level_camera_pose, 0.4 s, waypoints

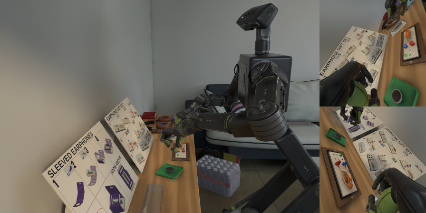R 102 489 1329, -33 94 -4, -81 -30 -51, 5, tips 18 32 107, 18 61 108, 6 43 74, -10 40 66, -21 39 59. L 25 457 1003, -34 94 5, 50 22 -84, 7, tips 18 -31 107, 18 -63 108, 6 -43 74, -10 -40 66, -21 -40 59. Base. Camera 567, -1 25 97, 100 3 0
R525622582467594496419470449005t500500500i500500500m500500500r500500500l500500500 L506614501466594505550522416007t500500500i500500500m500500500r500500500l500500500 B500500500

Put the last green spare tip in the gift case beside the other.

R527623620469595508433484428005 L506614501466594505550522416006
